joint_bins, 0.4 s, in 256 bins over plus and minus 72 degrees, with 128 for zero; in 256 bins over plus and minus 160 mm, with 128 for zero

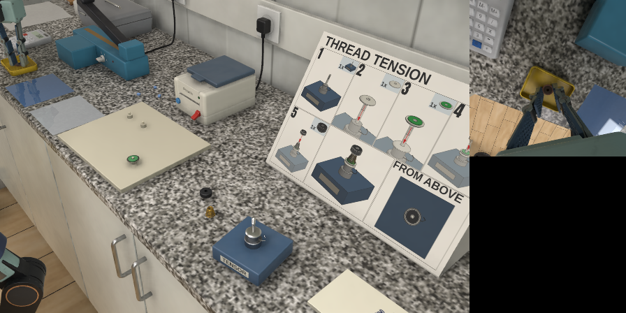R joints -72 66 25 57 -26 62 24, 101 651 31, 0 0 -100, 95 -32 0, 24. Torso joints 379. Base. Camera 551 -778 621, 12 81 -58, 99 -15 0

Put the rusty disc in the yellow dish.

128 129 128 128 128 127 128 34 128 128 128 128
